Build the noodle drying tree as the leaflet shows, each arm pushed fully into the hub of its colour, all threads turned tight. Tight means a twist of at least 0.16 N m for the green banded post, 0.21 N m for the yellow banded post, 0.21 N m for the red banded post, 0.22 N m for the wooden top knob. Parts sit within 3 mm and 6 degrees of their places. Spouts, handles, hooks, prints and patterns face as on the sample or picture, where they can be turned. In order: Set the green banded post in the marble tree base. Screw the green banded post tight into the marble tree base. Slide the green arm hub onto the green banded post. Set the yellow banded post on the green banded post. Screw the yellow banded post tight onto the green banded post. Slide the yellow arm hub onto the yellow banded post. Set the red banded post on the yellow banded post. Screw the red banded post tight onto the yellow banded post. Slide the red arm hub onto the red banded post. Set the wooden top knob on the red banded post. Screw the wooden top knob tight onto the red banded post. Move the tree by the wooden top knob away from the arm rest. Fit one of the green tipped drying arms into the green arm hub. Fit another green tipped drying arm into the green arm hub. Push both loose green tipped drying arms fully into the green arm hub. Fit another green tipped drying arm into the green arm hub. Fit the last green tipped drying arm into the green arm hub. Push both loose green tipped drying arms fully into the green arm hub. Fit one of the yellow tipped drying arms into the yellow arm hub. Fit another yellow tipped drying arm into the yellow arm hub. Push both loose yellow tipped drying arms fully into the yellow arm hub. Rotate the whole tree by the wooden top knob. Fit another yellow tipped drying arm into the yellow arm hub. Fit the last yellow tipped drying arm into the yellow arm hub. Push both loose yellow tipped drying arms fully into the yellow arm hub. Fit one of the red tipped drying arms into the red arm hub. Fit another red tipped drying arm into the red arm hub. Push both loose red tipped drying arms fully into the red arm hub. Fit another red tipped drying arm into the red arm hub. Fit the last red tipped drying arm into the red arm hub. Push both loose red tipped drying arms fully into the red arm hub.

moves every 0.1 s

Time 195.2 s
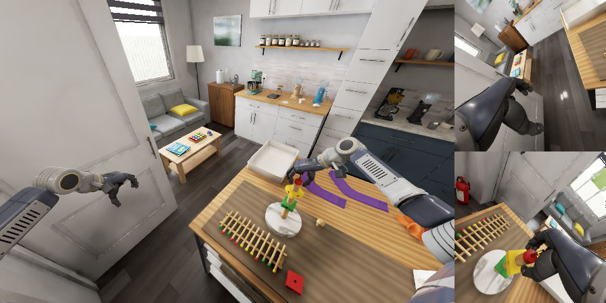C537 R579626361500600500408500540032t515523625i524570626m506570625r490540566l478539559e616577277 L401623343497600502480501402074t515498624i524409625m507409626r490460566l479461560e376583242 E500537

Rt500506500i500493500m500495500
R501499498500502499500t500505500i500493500m500495500
R501499498500503499500t500501500i500493500m500495500
R500499498500503500500i500498499m500495500
R500500499500506500500t501510497i499493497m500496498
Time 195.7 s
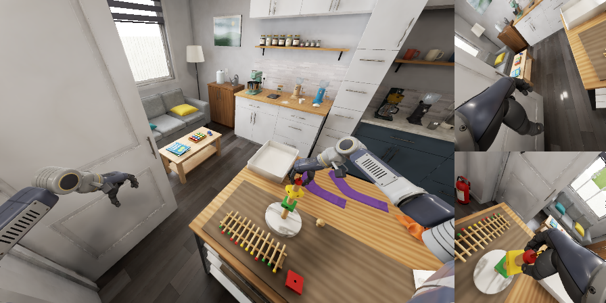C537 R579626361500600500410500543025t514525625i524565626m506564626r490540566l478539559e616577277 L401623343497600502480501402074t515498624i524409625m507409626r490460566l479461560e376583242 E500537

R501500499500516500500t503524493i498488496m500491496r500500498l501500498
R502499498501526500500t504532488i497484495m499488494r500500497e511497481
R501499498501534500500t504526491i498486496m499490496l501500497
R501499498500539500500r500500497e511485483
R500499499500537500500t504524492r500500497l500500498
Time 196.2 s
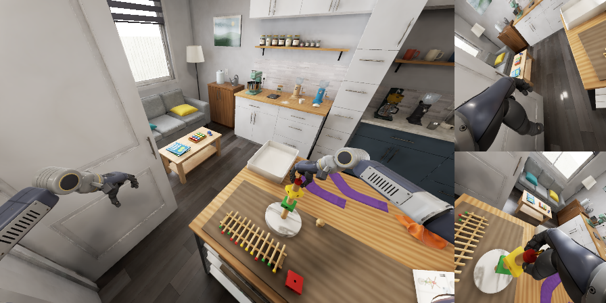C536 R579626361501600500447501585021t514529624i525565626m505564625r491540562l479539556e621573268 L401623343497600502480501402074t515498624i524409625m507409626r490460566l479461560e376583242 E500537

R500499499500532500500t504525491i497484495m500489495l500500498
R500499499500522500500t504524492i496485495m500490495r499500497l500501498e502483500
R500499499501510501500m500490496l500501498
Rr500501497l500501498
R500499499500501500500
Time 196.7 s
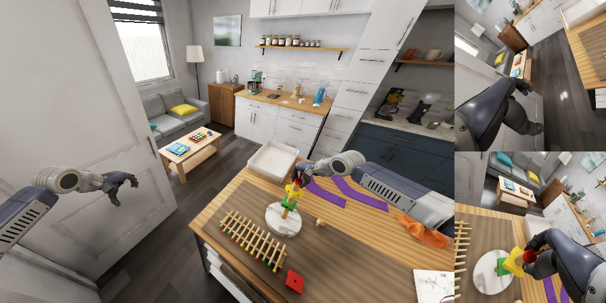C537 R579626361500600500471499596021t514528624i524565626m505564625r490541558l478541553e623567266 L401622343497600502480501402074t515498624i524409625m507409626r490460566l479461560e376583242 E500537

Rt505527490i497483494m500489495r500501498l500501498
Rt505530488i497482494m500487494r500501499
Rt506533486i497480493m500486493
R500499499500506500500r499501499
R500499499500517500500r499501499
R499500499499528500500t505529489i497482494m500488495e496501509
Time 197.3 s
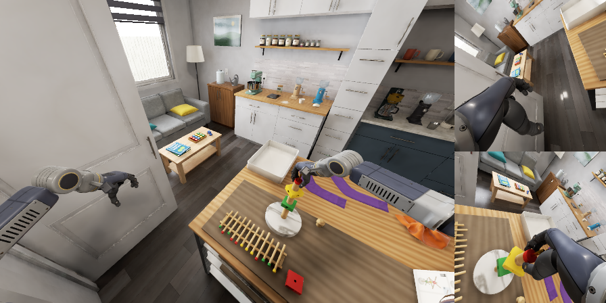C537 R579626361500600500478500598021t514529624i524565626m505564625r490542556l478542551e623565267 L401622343497600502480501402074t515498624i524409625m507409626r490460566l479461560e376583242 E500537

R500500499499538500500t504524492i497485495m500491496r500501499
R500499499500539500500t505529489i497483494m500488495
R500499499501533499500t507532487i496481493m500486494
R500499499500522499500t509533486m500485493
R501499499500510500500
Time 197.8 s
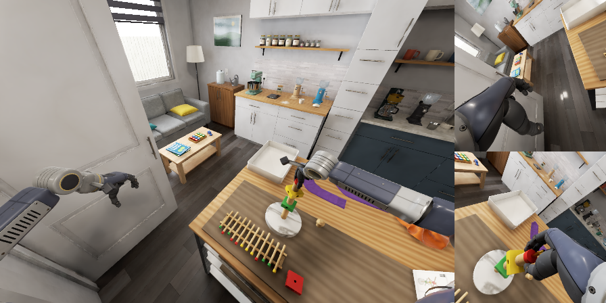C537 R579627361500600500541500591020t510529624i525563626m506564625r490543556l478542551e619568275 L401623343497600502480501402074t515498624i524409625m507409626r490460566l479461560e376583242 E500537

Rt512533486
hold
hold
R501499499500499500500t506518495i498490497m500492497
R501499499500498500500t499500500i500499500m500499500
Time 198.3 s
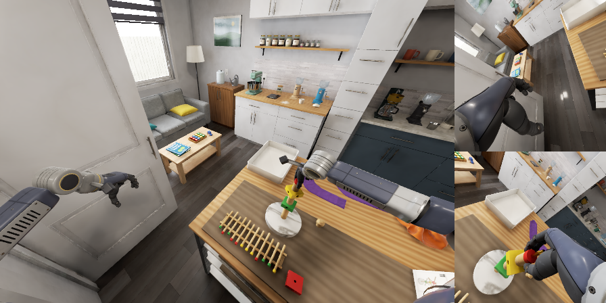C537 R579627361500600500542500591020t510528624i525563626m506564625r490543556l478542551e619568275 L401623343497600502480501402074t515498624i524409625m507409626r490460566l479461560e376583242 E500537

R501499499500496500500t500499500i500502500m500502500
R501499499499493500500t500498500i500503500m500503500
R500499499499485500500t500498500i500504500m500504500
R500499499500476500500t501493500i499508500m500508500r500499502l500499501e507497487
R501500498500469500500t504492500i499508500m500506500r500498506l501497503e508492485
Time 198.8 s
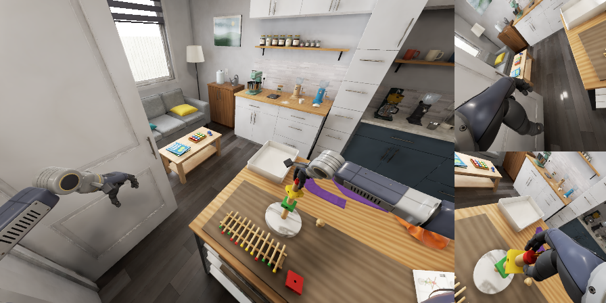C537 R579626361500600499519501598031t510524624i525569626m506569625r490543556l478541551e621567271 L401623343497600502480501402074t515498624i524409625m507409626r490460566l479461560e376583242 E500537

R501500498500465500500t504495500r500499504l501498505
R501499499501465500500t503499500i499502500r500497504
R500499499501468501500m500501500r500499505l500500502
R500499499500474500500t501507500i500494500m500495500r500499505l500500504e499510500
R500500499500486500500t501506500m500495500r500501504
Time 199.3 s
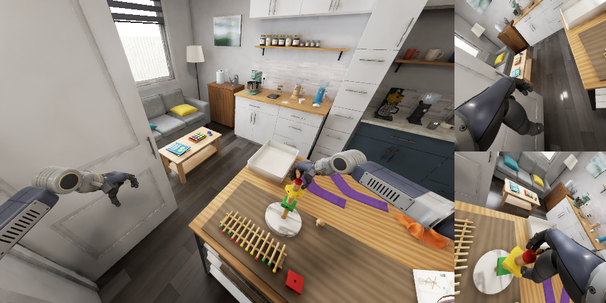C537 R579626361500600500461500592038t514520624i524573626m506573625r490540564l478539557e622569267 L401622343497600502480501402074t515498624i524409625m507409626r490460566l479461560e376583242 E500537

R499500499500497500500t501505500i500493500m500495500
R500499498500502500500t500504500i500493500m500495500
Rt500504500i500493500m500495500
R500499498500502500500t500499500i500493500m500495500
R500500498500506500500i499499499m500495500
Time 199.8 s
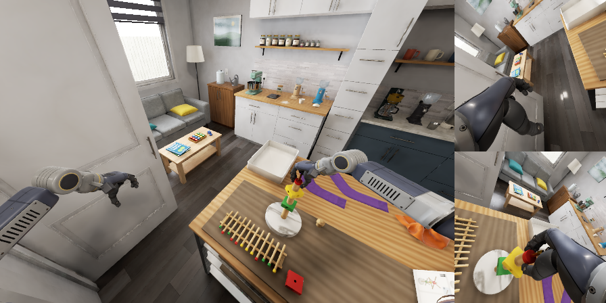C537 R579626361500600500460500592025t515525625i524565627m506565625r490540566l478539559e622570267 L401622343497600502480501402074t515498624i524409625m507409626r490460566l479461560e376583242 E500537

R500500498500516500500t501504499i499495498m500499499
R501500498500526500500t502519496i498490497m500494498r500500498l501500499
R500500497500533499500t503530491i498483495m500488494r500500497l501500497e496506508
R500499498500537499500t505535487i497480493m499484492e491529512
R501499500500538500500t506529489i497482493m499484493r500500497l501500497e488531516
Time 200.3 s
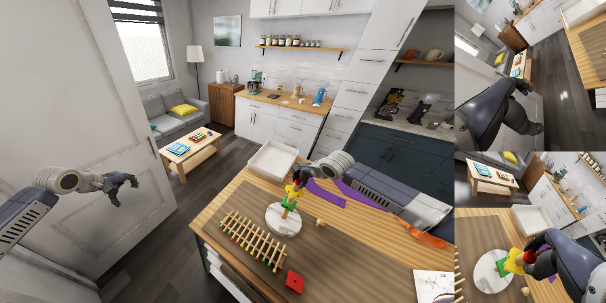C537 R578626361501600500508500600020t509528624i525562626m507564625r490540564l479539557e621573269 L401623343497600502480501402074t515498624i524409625m507409626r490460566l479461560e376583242 E500537

R502499499500534500500t511532487i496482493m499482492r500500497l501500498
R502499499501524500500t513532487l500500498
R502499499501512500500t515532488r500500497l500500498
Rt516532487l500500498
hold
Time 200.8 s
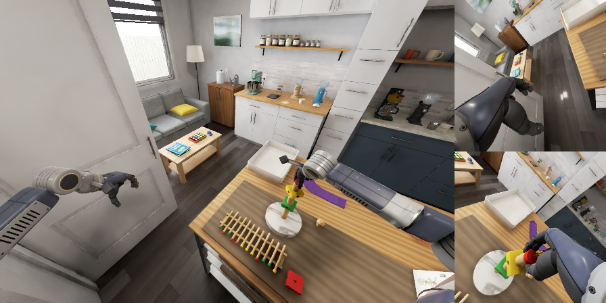C537 R579626361500600501543499590019t506529623i527560625m507564625r490540560l479539554e618577274 L401623343497600502480501402074t515498624i524409625m507409626r490460566l479461560e376583242 E500537

Rt518532487i494483493m498482491r500501497l500501498
R501499499499500500500t510517496i497491497m499491496r500500499l500500499
R501499499499498500500t499500500i500499500m500499500r500500501l500500501
R502499498500497500500t500499500i501501500m501502500
R501499498500495500500t500498500i500503500m501503500
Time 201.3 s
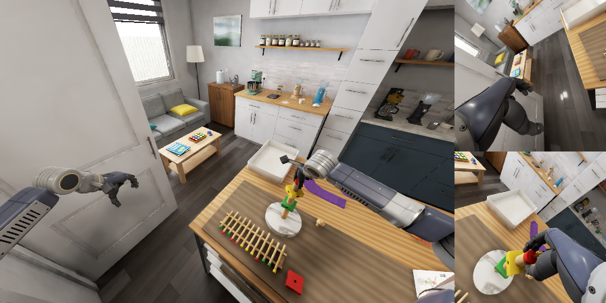C537 R579626361500600500540500592022t506526624i527561626m507565625r490540559l479539553e618577274 L401623343497600502480501402074t515498624i524409625m507409626r490460566l479461560e376583242 E500537

R501499498500489500500t500497500i500504500m500504500
R501499499500481500500t502493500i501509499m500508500r500500502l500500502e506497490
R500500498500473500500t505493500i499512499m499507500r500500503l500499504
R500500498500466500500t507496501i498509500r500500504e508492486
R500499499500463501500i496504500r500501503l500500503
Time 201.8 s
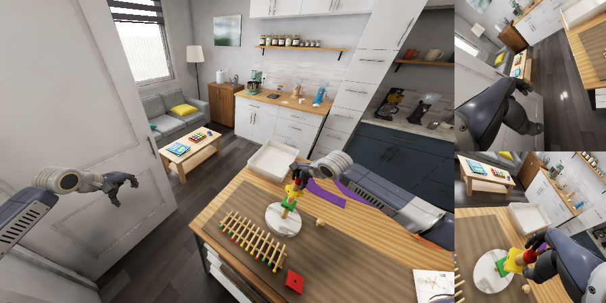C537 R579626361501600499499501600040t511519624i527574625m507574625r490540563l478539557e621575268 L401622343497600502480501402074t515498624i524409625m507409626r490460566l479461560e376583242 E500537

R501499500501467500500t504500500r500500502l501500502
R500499499501474500500t502507500i498495500m500495500r500500503l501500502e500502499
R500499499500486500500i500496500
R500500498500497500500t501505500i500496500m500495500
R500500498t500504500i500496500m500495500
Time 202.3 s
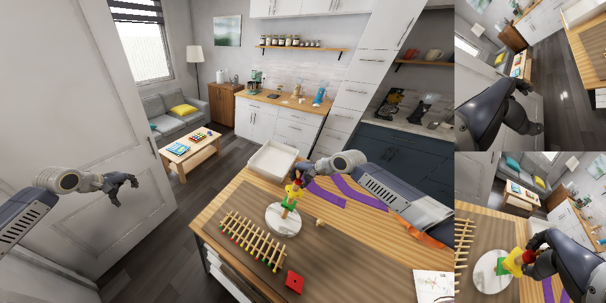C537 R579626361500600500463500593030t515525625i524571625m507569625r491540566l479539560e622575266 L401623343497600502480501402074t515498624i524409625m507409626r490460566l479461560e376583242 E500537

R500500498500502500500t500499500i500496500m500495500
R500499499500503500500t500499500i500496500m500495500
R500499499500505500500i500496500m500495500
R500500499500514500500i500496500m499500500
R500500498500524500500i500496501
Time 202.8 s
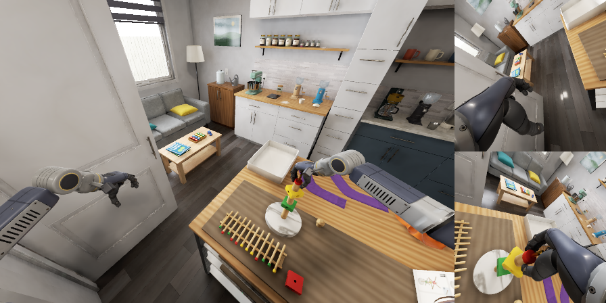C537 R579626361500600500474500597026t514524625i524565625m507564626r491540566l479539560e622574266 L401623343497600502480501402074t515498624i524409625m507409626r490460566l479461560e376583242 E500537

R500499498500534500500t501510498i499497499m500495498r500500499e493517508
R500499498500541500500t502522494i498492497m500489496r500500497l500500498e487528515
R501500499500539500500t504531489i498486494m499483493
R501499499500531499500t506532487i498484494m499482492r500500497l501500497
R501499499500518499500t509532488m499481492r499500497l501501497
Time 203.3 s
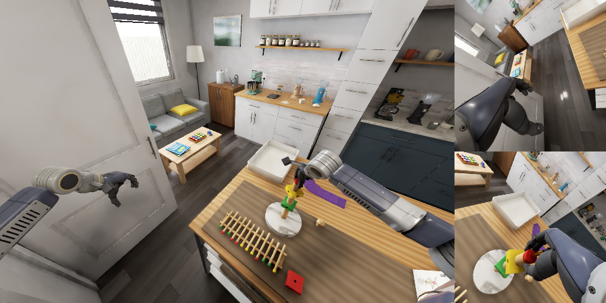C537 R579626361500600500538500593020t510528623i525563625m506563625r491540563l479539557e617582273 L401622343497600502480501402074t515498624i524409625m507409626r490460566l479461560e376583242 E500537

R500499499501506500500t510532488
Rt511532488i496485495m499483492r500500497l500500498
Rt512532487r500500497l500500498
Rt510526491i497488496m499486494
R500499499499499500500t504510498i499495499m500494498r500500501l500501500
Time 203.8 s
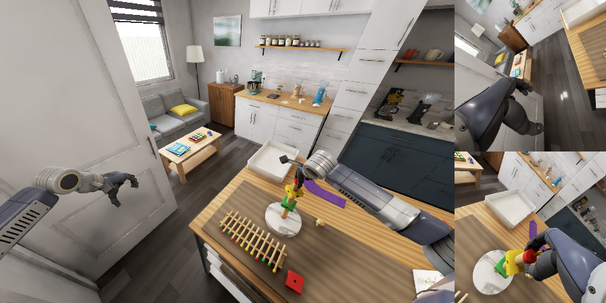C537 R579626361500600500542500591020t509528623i525563625m506563625r490540559l479539554e616582274 L401622343497600502480501402074t515498624i524409625m507409626r490460566l479461560e376583242 E500537

R500499499499498500500t500499500i501500500m500501500l500500501
R500499499500496500500t500498500i500502500m500502500
R500499499500494500500t500497500i500503500m500503500
R500499498500486500500t500497500i500504500m500504500l501500501
R500499499500478500500t503493500i500509500m500510500r500500502l501500502e507497488
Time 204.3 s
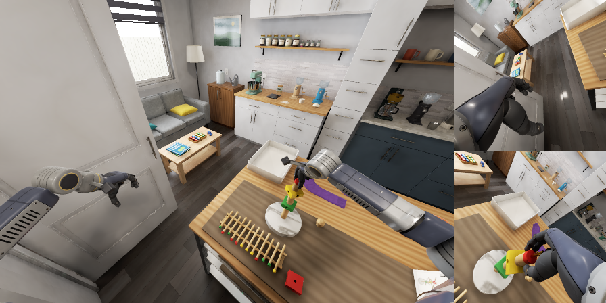C537 R579626361501600500530500595027t509524624i525567625m506566626r490540561l479539555e618582272 L401623343497600502480501402074t515498624i524409625m507409626r490460566l479461560e376583242 E500537

R501500498500469500500t504495500i499507500m500508499r500500503l501499502
R501500498500462501500t505497500r500501503l500500502e509490486
R501499499501463501500m500501500r500500502l500500502
R501499499501469500500t502502500i499500500r500500503l500500503
R500500499500480500500t501505500i499495500m500496500l500500502
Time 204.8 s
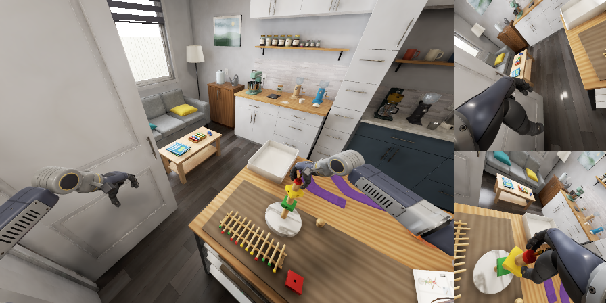C536 R579626361500600500469500595039t514520624i524574625m506574625r490540565l479539558e621579266 L401622343497600502480501402074t515498624i524409625m507409626r490460566l479461560e376583242 E500537

Rt501504501m500495500
R500499498500500500500t501504501m500495500
R500499498500503500500t500503500i500496500m500495500
R501500498500503500500t500505500i500496500m500495500
R500500498500502500500t500505500i500496500m500495500
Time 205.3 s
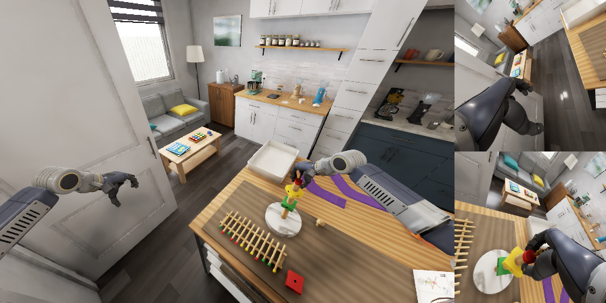C537 R579626361500600500465500594028t515525624i523567625m506567625r490540566l479539560e621580266 L401622343497600502480501402074t515498624i524409625m507409626r490460566l479461560e376583242 E500537

R500500499500509500500t500499500i501500500m500495500e501494501
R500500499500519500500t501507498i500497499m500497499r500500499
R500500499500530500500t502520494i499491497m500492496r500500497l500500498e495510506
R499500498500541500500t504531489i498486496m500488494l501500497e486528513
R499499499501542500500t505525491i498487496m500490495r500500497
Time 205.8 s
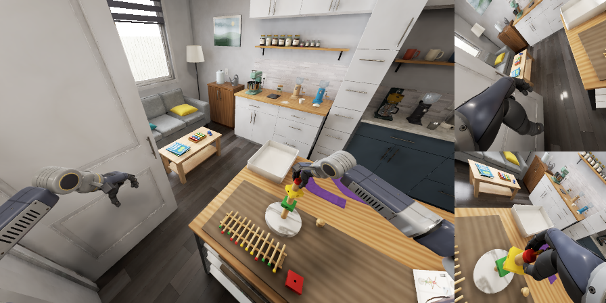C537 R579626361500600499508501600021t511529624i524565625m506564625r491540564l479539558e619584268 L401622343497600502480501402074t515498624i524409625m507409626r490460566l479461560e376583242 E500537

R499498500501535500500t508527490i497486496m499488495r500500497l501501497
R500498499500523499500t512530489i497485495m499487494
R499498500500510499500t513531488i497484495r500500497l500500498
Ri497483494r499500497l500500498
Rt514531487m499490496l500500498
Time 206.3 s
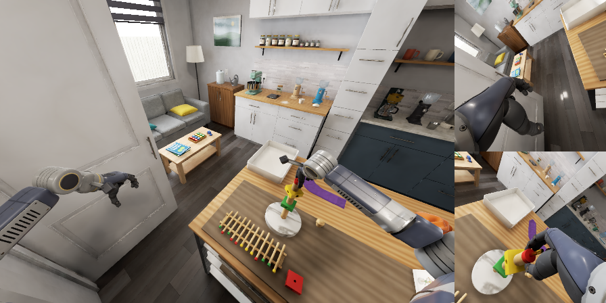C536 R579626361501600500543500590017t509530623i524565625m506561623r490540560l479540554e615586274 L400622343497600502480501402074t515498624i524409625m507409626r490460566l479461560e376583242 E500537

Rt514529489i497484494m499491496
R497498500500498500500t507514496i498492498m500496498
R497498500500494501500t499500500i500500501m501501500r501500501l500500501
R497498500500494501500t499498500i500501500m501503500
Rt500497500i500502500m501504501
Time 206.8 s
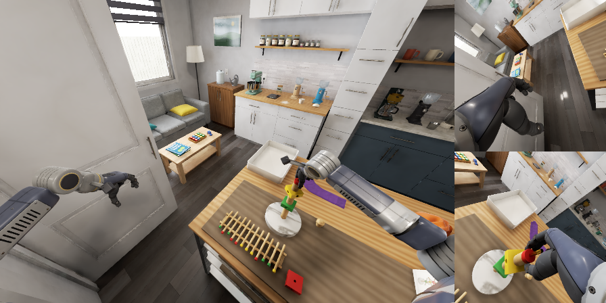C536 R579626361500600500538500592021t508528624i524566626m506561623r491540559l479540554e615586273 L400623343497600502480501402074t515498624i524409625m507409626r490460566l479461560e376583242 E500537

Rt501497499i500504499m500504500
Rt503492500i500509500m500510501r500500502l500500502
R499492499t505489501m500514501r499500503l500500503
R500480499t506491501m500511501r499500503
R501469498t504496501i500502500m500505501r499501503e502482507
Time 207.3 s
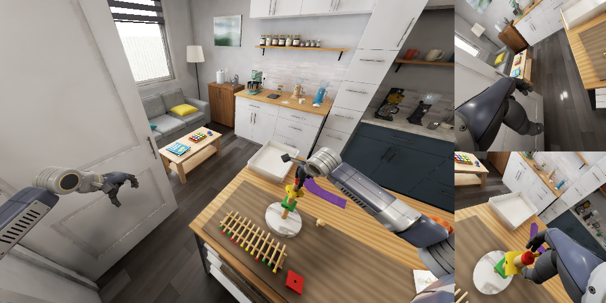C537 R579622361500600500538500593044t513517624i524575625m506576625r490540562l478540557e616585274 L401623343497600502480501402074t515498624i524409625m507409626r490460566l479461560e376583242 E500537

R501461498t502501500m500499500r500500502l500500502e503477508
R510470495500493500500t501500500i500502500m500500501r500500502
R524488491500484500500t500501500i500501500m500499500r500500502
R535506485499476500500t500498500i500502500m500502500
R539518481499470500500t500499500i499500500m500501500l501499501
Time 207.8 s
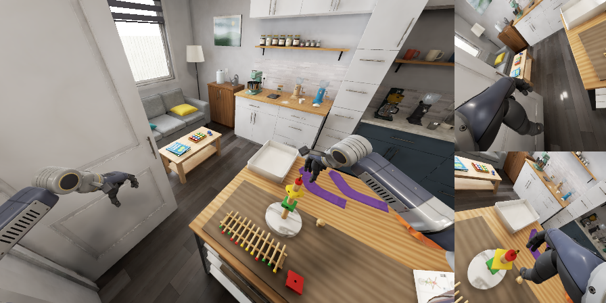C537 R588612358501600499517501599045t515517624i524577625m506576625r490540566l478540559e621581265 L401623343497600502480501402074t515498624i524409625m507409626r490460566l479461560e376583242 E500537

R533525478501468501500t500497500i500503500m500503500
R521529475501467500500t500499500i500501500m500501500e502520465
R509532472500467499500t500497500i500503500m500503500e498519472
R500534471500467500500t501500500i500501500m500501500e495520478
R497535470500467500500t500497500i500503500m500503500e493519483
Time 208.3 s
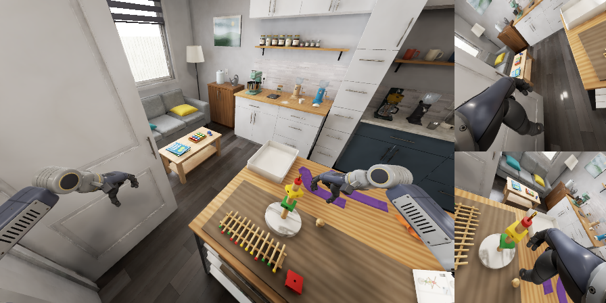C536 R597628344500600500457500590051t515514624i524580625m506580626r490540566l479539559e621592247 L400622343497600502480501402074t515498624i524409625m507409626r490460566l479461560e376583242 E500537

R497535469500467499500t500499500i500501500m500501500e493517488
R497535469500467500500t500496500i500503500m500503500e493515493
R497536469500467500500t500499500i500501500m500501500e494512497
R497536469500467500500t500496500i500503500m500504500e495509500
R497535470500466500500t500499500i500501500m500501500
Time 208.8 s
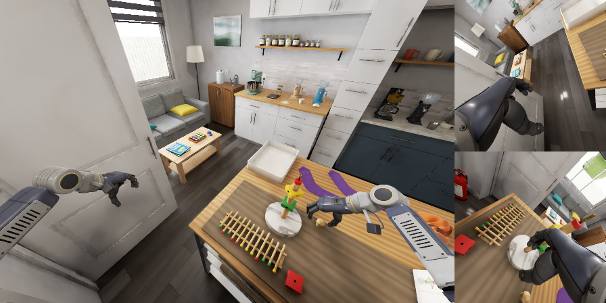C536 R595648328500600500412500548056t515511624i524582625m506583625r490540566l479539559e618600242 L401622343497600502480501402074t515498624i524409625m507409626r490460566l479461560e376583242 E500537

R497535470500466500500t500497500i500504500m500503500
R497536470500467499500t500499500i500501500m500501500
R497535470500468499500t500497500i500503500m500503500e497503507
R496535470500467500500t500499500i500501500m500501500e498502508
R494534470500467500500t500496500i500503500m500503500e497503509
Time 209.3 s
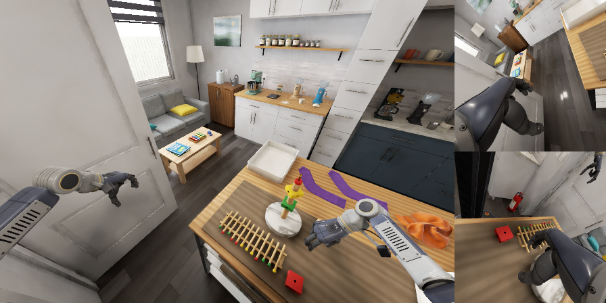C536 R593668312500600500401500486063t515508624i524586625m506586625r490540566l479539559e615603245 L401623343497600502480501402074t515498624i524409625m507409626r490460566l479461560e376583242 E500537

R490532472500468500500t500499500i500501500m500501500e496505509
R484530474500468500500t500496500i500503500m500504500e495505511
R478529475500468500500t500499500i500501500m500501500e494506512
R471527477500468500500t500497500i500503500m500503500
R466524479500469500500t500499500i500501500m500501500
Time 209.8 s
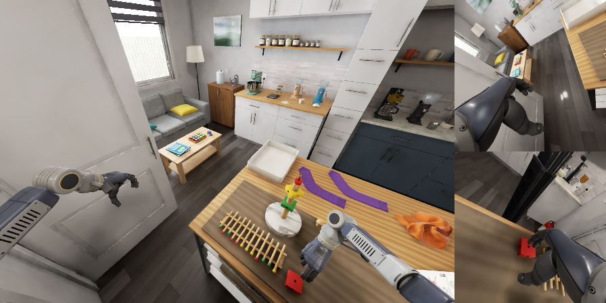C536 R583685298500600500427500432069t515505625i524589626m506589625r490540566l479539559e612607250 L401623343497600502480501402074t515498624i524409625m507409626r490460566l479461560e376583242 E500537

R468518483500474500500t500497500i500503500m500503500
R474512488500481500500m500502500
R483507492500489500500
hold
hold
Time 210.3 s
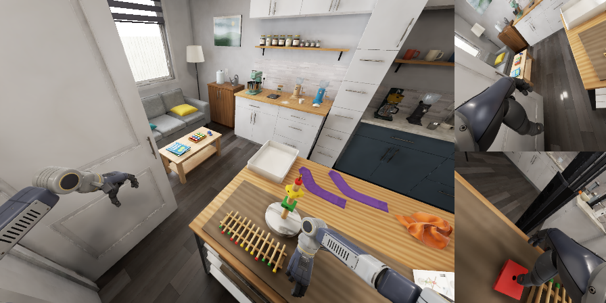C537 R571692292500600500452500412074t515502625i524591626m507591625r490540566l479539559e609610255 L401623343497600502480501402074t515498624i524409625m507409626r490460566l479461560e376583242 E500537

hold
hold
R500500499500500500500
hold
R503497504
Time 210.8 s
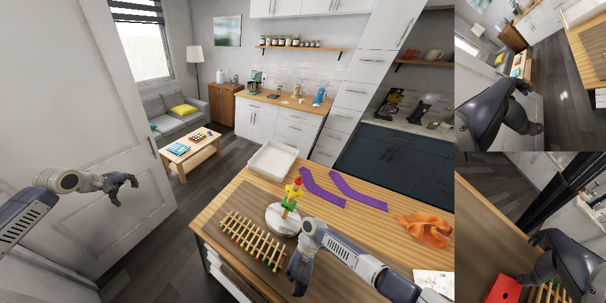C536 R571692292500600500452500413074t515502625i524591626m507591625r490540566l479539559e609610255 L401623343497600502480501402074t515498624i524409625m507409626r490460566l479461560e376583242 E500537

R509491512
R515490520500499500500
R520495527e499490525
R519502528500499500500e495492527
R516508523501499500500e492496523
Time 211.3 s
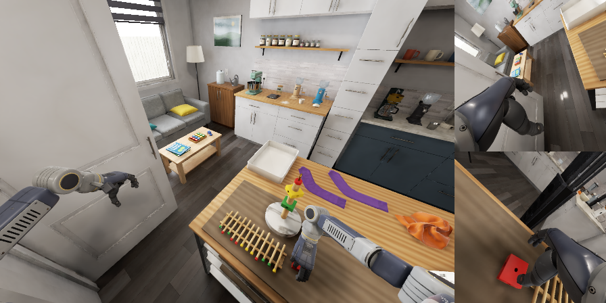C536 R579689304500600499452500412074t515502625i524591626m507591625r490540566l479539559e608606265 L401623343497600502480501402074t515498624i524409625m507409626r490460566l479461560e376583242 E500537

R510508514
R505504505
hold
hold
hold
